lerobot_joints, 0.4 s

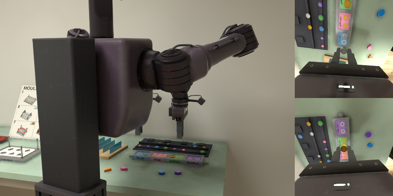R joints 109 27 -115 108 -69 10 67, 438 -95 120, 0 0 -100, -98 -22 0, 22. L joints 110 26 -115 116 -68 9 100, 399 80 120, 0 0 -100, -98 -22 0, 22. Torso joints 719. Base. Camera -701 -565 497, 86 47 -18, 48 -88 -1
{"right_j1.pos": 108.9, "right_j2.pos": 27.4, "right_j3.pos": -115.4, "right_j4.pos": 108.5, "right_j5.pos": -69.2, "right_j6.pos": 10.5, "right_j7.pos": 66.6, "right_grip.pos": 20, "left_j1.pos": 110.2, "left_j2.pos": 26.2, "left_j3.pos": -115.3, "left_j4.pos": 115.9, "left_j5.pos": -67.8, "left_j6.pos": 9.1, "left_j7.pos": 100.0, "left_grip.pos": 20, "t1.pos": 718.6, "forward.pos": 0.0, "left.pos": 0.0, "turn_left.pos": 0.0}

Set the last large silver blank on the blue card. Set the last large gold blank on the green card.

{"right_j1.pos": 106.8, "right_j2.pos": 26.8, "right_j3.pos": -116.4, "right_j4.pos": 107.5, "right_j5.pos": -68.0, "right_j6.pos": 8.6, "right_j7.pos": 66.2, "right_grip.pos": 17, "left_j1.pos": 108.0, "left_j2.pos": 25.7, "left_j3.pos": -116.6, "left_j4.pos": 114.9, "left_j5.pos": -66.6, "left_j6.pos": 6.8, "left_j7.pos": 99.4, "left_grip.pos": 17, "t1.pos": 718.5, "forward.pos": -0.1, "left.pos": -0.1, "turn_left.pos": 0.0}
